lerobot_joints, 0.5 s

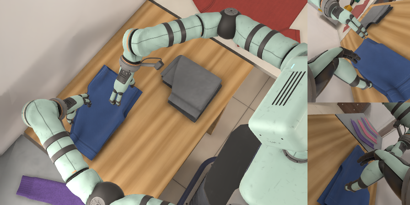R joints 76 33 -53 80 111 -79 -11, 545 5 108, 1 0 -100, 7 100 0, 64, tips 13 1 105, 18 77 105, 3 78 105. L joints 78 34 -43 48 129 -101 -41, 627 135 108, 0 0 -100, 7 100 0, 63, tips 12 -1 104, 18 -77 105, 3 -77 105. Torso joints 200. Base. Camera 218 353 1177, 20 -32 -92, -84 -54 1
{"right_j1.pos": 75.6, "right_j2.pos": 33.5, "right_j3.pos": -53.2, "right_j4.pos": 80.3, "right_j5.pos": 111.1, "right_j6.pos": -78.8, "right_j7.pos": -10.6, "right_grip.pos": 80, "right_thumb_x.pos": 12.5, "right_thumb_y.pos": 0.6, "right_thumb_z.pos": 104.7, "right_index_x.pos": 18.0, "right_index_y.pos": 77.4, "right_index_z.pos": 105.5, "right_middle_x.pos": 3.3, "right_middle_y.pos": 77.5, "right_middle_z.pos": 105.2, "left_j1.pos": 77.8, "left_j2.pos": 34.3, "left_j3.pos": -42.9, "left_j4.pos": 47.7, "left_j5.pos": 128.8, "left_j6.pos": -100.8, "left_j7.pos": -40.9, "left_grip.pos": 78, "left_thumb_x.pos": 12.3, "left_thumb_y.pos": -1.5, "left_thumb_z.pos": 104.4, "left_index_x.pos": 18.2, "left_index_y.pos": -77.3, "left_index_z.pos": 105.5, "left_middle_x.pos": 3.3, "left_middle_y.pos": -77.4, "left_middle_z.pos": 105.3, "t1.pos": 200.4, "forward.pos": 0.0, "left.pos": 0.0, "turn_left.pos": 0.0}

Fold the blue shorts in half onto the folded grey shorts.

{"right_j1.pos": 76.9, "right_j2.pos": 30.1, "right_j3.pos": -55.0, "right_j4.pos": 81.2, "right_j5.pos": 107.8, "right_j6.pos": -77.1, "right_j7.pos": -6.3, "right_grip.pos": 80, "right_thumb_x.pos": 12.6, "right_thumb_y.pos": 0.5, "right_thumb_z.pos": 104.7, "right_index_x.pos": 17.9, "right_index_y.pos": 76.9, "right_index_z.pos": 105.4, "right_middle_x.pos": 3.3, "right_middle_y.pos": 77.4, "right_middle_z.pos": 105.2, "left_j1.pos": 77.7, "left_j2.pos": 34.4, "left_j3.pos": -42.9, "left_j4.pos": 47.7, "left_j5.pos": 128.8, "left_j6.pos": -100.8, "left_j7.pos": -41.0, "left_grip.pos": 78, "left_thumb_x.pos": 12.3, "left_thumb_y.pos": -1.8, "left_thumb_z.pos": 104.3, "left_index_x.pos": 18.1, "left_index_y.pos": -76.8, "left_index_z.pos": 105.4, "left_middle_x.pos": 3.3, "left_middle_y.pos": -76.9, "left_middle_z.pos": 105.4, "t1.pos": 200.4, "forward.pos": 13.3, "left.pos": -32.6, "turn_left.pos": 0.0}
